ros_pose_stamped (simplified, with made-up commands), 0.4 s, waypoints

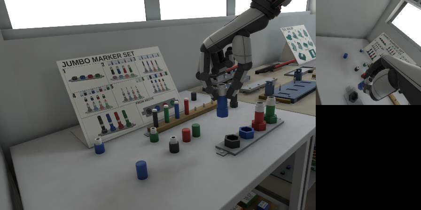R 467 198 1011, 1 1 -100, 75 66 1, 14, tips 22 50 175, 34 86 178, 9 85 177, -14 60 80, -31 59 72. Base. Camera 60 553 1167, 87 -37 -32, -42 -90 -10
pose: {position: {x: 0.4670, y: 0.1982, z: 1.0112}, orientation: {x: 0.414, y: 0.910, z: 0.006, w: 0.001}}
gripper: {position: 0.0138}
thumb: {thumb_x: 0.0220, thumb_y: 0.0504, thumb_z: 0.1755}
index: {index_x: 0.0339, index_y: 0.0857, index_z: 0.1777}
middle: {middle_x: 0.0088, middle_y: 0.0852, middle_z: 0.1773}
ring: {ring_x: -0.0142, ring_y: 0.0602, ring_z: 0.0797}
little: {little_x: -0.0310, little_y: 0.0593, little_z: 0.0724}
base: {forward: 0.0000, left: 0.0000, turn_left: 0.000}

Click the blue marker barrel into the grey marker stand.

pose: {position: {x: 0.4833, y: 0.1191, z: 1.0100}, orientation: {x: 0.396, y: 0.918, z: -0.002, w: 0.002}}
gripper: {position: 0.0000}
thumb: {thumb_x: 0.0245, thumb_y: 0.0818, thumb_z: 0.1625}
index: {index_x: 0.0308, index_y: 0.0680, index_z: 0.1716}
middle: {middle_x: 0.0076, middle_y: 0.0698, middle_z: 0.1705}
ring: {ring_x: -0.0144, ring_y: 0.0606, ring_z: 0.0793}
little: {little_x: -0.0303, little_y: 0.0593, little_z: 0.0723}
base: {forward: 0.0001, left: 0.0000, turn_left: 0.000}
